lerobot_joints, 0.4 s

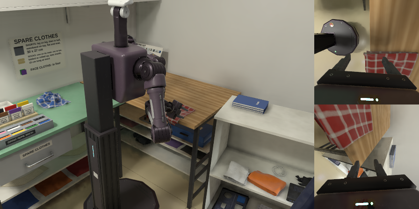R joints -15 28 -52 124 69 -37 -92, 415 -159 877, 83 -16 -53, 52 -10 85, 44. L joints 93 25 -109 111 -72 -4 84, 388 66 887, 0 0 -100, 100 0 0, 96. Torso joints 750. Base. Camera -761 -1112 1661, 63 64 -43, 72 -69 2
{"right_j1.pos": -15.1, "right_j2.pos": 27.6, "right_j3.pos": -52.3, "right_j4.pos": 124.5, "right_j5.pos": 69.3, "right_j6.pos": -36.7, "right_j7.pos": -92.3, "right_grip.pos": 40, "left_j1.pos": 93.1, "left_j2.pos": 25.1, "left_j3.pos": -109.2, "left_j4.pos": 110.6, "left_j5.pos": -72.3, "left_j6.pos": -3.6, "left_j7.pos": 84.3, "left_grip.pos": 88, "t1.pos": 750.2, "forward.pos": 0.0, "left.pos": 0.0, "turn_left.pos": 0.0}

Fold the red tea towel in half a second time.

{"right_j1.pos": -16.2, "right_j2.pos": 29.4, "right_j3.pos": -52.4, "right_j4.pos": 126.7, "right_j5.pos": 68.7, "right_j6.pos": -37.8, "right_j7.pos": -92.7, "right_grip.pos": 40, "left_j1.pos": 92.3, "left_j2.pos": 16.8, "left_j3.pos": -109.4, "left_j4.pos": 96.6, "left_j5.pos": -71.3, "left_j6.pos": 0.2, "left_j7.pos": 81.9, "left_grip.pos": 88, "t1.pos": 750.5, "forward.pos": -0.1, "left.pos": 0.0, "turn_left.pos": 0.0}
